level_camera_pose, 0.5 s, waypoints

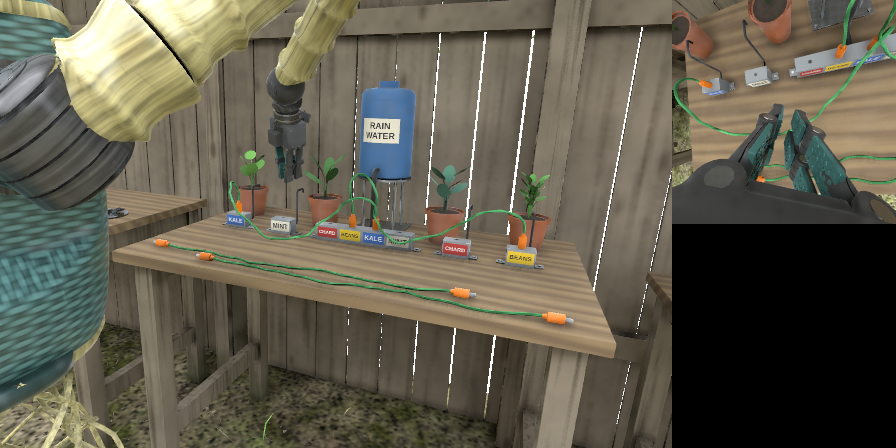R -114 163 1145, 0 91 42, 66 32 -68, 14. Camera 377, 1 25 97, 100 -3 0
R471541536500591542566532432014

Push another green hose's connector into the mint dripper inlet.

R430541535464585539521548415007
